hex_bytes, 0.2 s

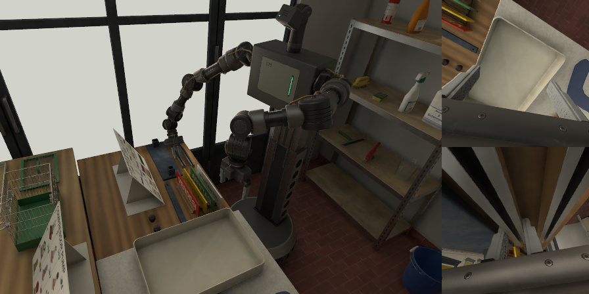R -190 1146 1460, 30 76 -57, 89 0 46, 24. L 107 784 817, 0 100 0, 68 0 -73, 110. Base. Camera 1165, 4 59 81, 100 -7 0

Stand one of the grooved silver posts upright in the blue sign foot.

71E7E06D27DB8BF807FFF800800800800800800000800800800
